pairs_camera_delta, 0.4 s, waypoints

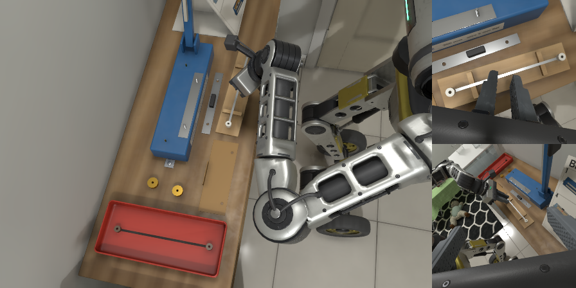R 166 -560 701, -38 90 22, -75 -44 49, 110. L 58 -152 878, -30 3 95, 69 -68 24, 18. Base. Camera 847, -6 -38 -92

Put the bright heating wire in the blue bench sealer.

R: position x=+0 y=+0 z=+0 | L: position x=+2 y=+3 z=+10 rotation rx=+0.1 ry=+0.4 rz=+0.9 | base forward=+0 left=+0 turn_left=+0.0
